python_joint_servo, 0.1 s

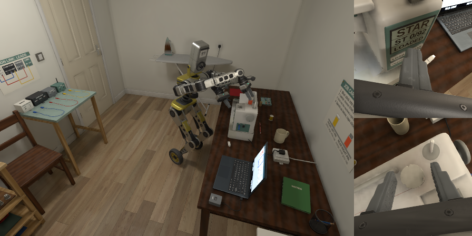R joints 117 7 -91 55 -90 79 37, 617 -13 356, 56 13 -82, 22 -98 0, 51. L joints 100 6 -87 106 -138 89 88, 488 -88 253, 83 -17 -53, -20 -98 0, 0. Torso joints 287. Base. Camera 1174 -1342 1090, -59 57 -57, 71 71 -3
right.servo_j([2.044, 0.126, -1.589, 0.968, -1.568, 1.379, 0.651])
right.gripper.move(0.051)
left.servo_j([1.742, 0.110, -1.516, 1.842, -2.402, 1.554, 1.531])
left.gripper.move(0.000)
torso.move(0.287)
base.move(0.000, 0.000, 0.000)

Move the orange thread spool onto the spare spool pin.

right.servo_j([2.043, 0.131, -1.586, 0.971, -1.567, 1.377, 0.642])
right.gripper.move(0.011)
left.servo_j([1.742, 0.109, -1.517, 1.841, -2.402, 1.554, 1.531])
